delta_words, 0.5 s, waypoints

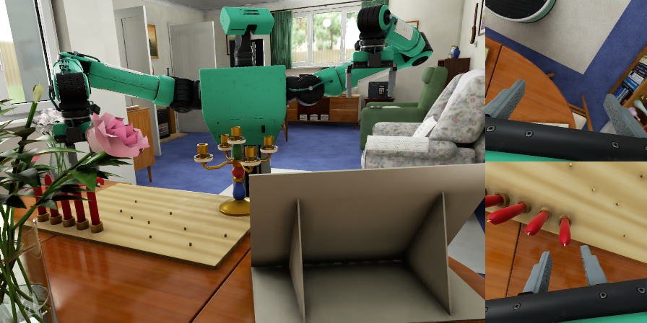R -425 228 862, 0 100 0, 100 0 10, 40. L 379 83 1042, 0 100 0, 99 0 -10, 110. Base. Camera 427, -1 26 97, 100 5 0

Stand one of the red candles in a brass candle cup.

R left 1 down 71 away 3 ccw 1 L right 0 tipaway 0 B500500500
